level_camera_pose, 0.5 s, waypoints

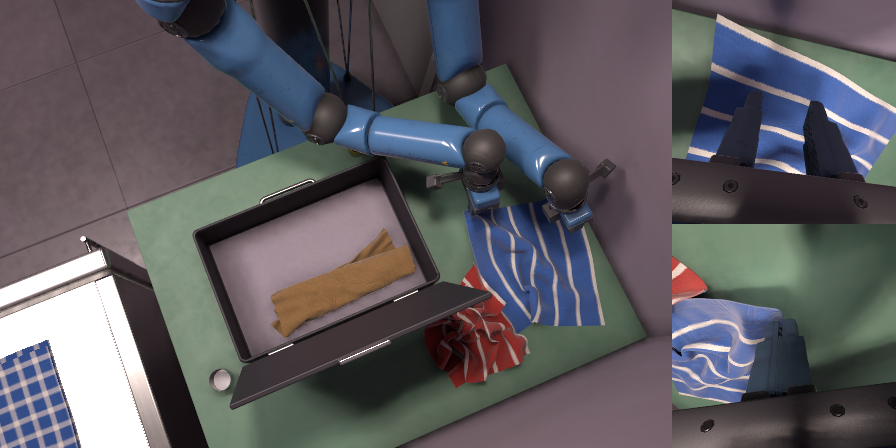R 291 1256 326, 14 97 -20, -25 23 94, 1. L 479 1247 302, 36 93 -7, 37 -21 -90, 37. Base. Camera 1339, 0 97 22, 100 0 0
R573814331514597480475523594001 L620812325536593493537479410037 B500500500

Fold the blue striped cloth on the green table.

R562816336504597476482524595000
